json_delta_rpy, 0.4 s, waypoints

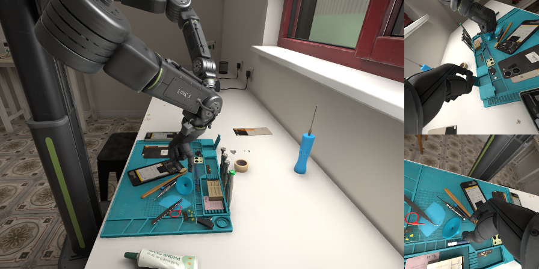R 286 -352 810, 14 -26 -95, -66 69 -29, 16, tips 12 20 105, 12 59 106, 6 37 59, -8 34 52, -18 34 47. L 421 -119 842, -6 0 -100, -13 99 1, 0, tips 28 -65 79, 24 -89 104, 5 -33 54, -8 -32 49, -18 -31 46. Base. Camera 189 -866 1180, 25 86 -45, 96 -26 2

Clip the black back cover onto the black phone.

{"right": {"position": {"x": -4.9, "y": 16.1, "z": 24.1}, "rotation": {"roll": 4.9, "pitch": -1.1, "yaw": -11.9}, "grip": 0.17, "thumb": {"thumb_x": 0.2, "thumb_y": 0.6, "thumb_z": -0.1}, "index": {"index_x": 0.1, "index_y": -1.9, "index_z": 0.1}, "middle": {"middle_x": 0.0, "middle_y": -0.7, "middle_z": 2.5}, "ring": {"ring_x": -1.0, "ring_y": 0.1, "ring_z": 2.0}, "little": {"little_x": 0.0, "little_y": -1.0, "little_z": 2.0}}, "left": {"position": {"x": -0.1, "y": -0.3, "z": 0.0}, "rotation": {"roll": -0.1, "pitch": 0.0, "yaw": 0.0}, "thumb": {"thumb_x": 0.1, "thumb_y": -0.1, "thumb_z": -0.2}, "index": {"index_x": 0.4, "index_y": -3.2, "index_z": -1.9}, "middle": {"middle_x": 0.0, "middle_y": 0.0, "middle_z": -0.1}, "ring": {"ring_x": 0.0, "ring_y": 0.0, "ring_z": -0.1}, "little": {"little_x": 0.2, "little_y": 0.0, "little_z": -0.1}}}
